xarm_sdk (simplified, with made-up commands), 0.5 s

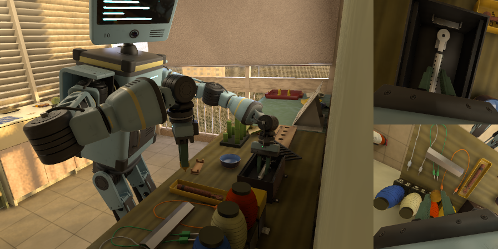R 375 -342 289, 0 0 -100, -44 90 0, 26. L 593 42 62, -7 -30 -95, -97 23 0, 21. Base. Camera 591 -940 609, -30 90 -32, 95 30 -6
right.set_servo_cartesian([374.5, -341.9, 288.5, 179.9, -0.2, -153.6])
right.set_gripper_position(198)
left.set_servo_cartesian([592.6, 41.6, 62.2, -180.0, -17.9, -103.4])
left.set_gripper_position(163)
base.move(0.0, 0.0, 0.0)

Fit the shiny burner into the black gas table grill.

right.set_servo_cartesian([374.4, -341.8, 288.9, 179.9, -0.2, -153.6])
right.set_gripper_position(0)
left.set_servo_cartesian([592.7, 41.1, 51.8, -179.9, -17.8, -103.4])
left.set_gripper_position(0)
base.move(-0.1, 0.2, 0.0)
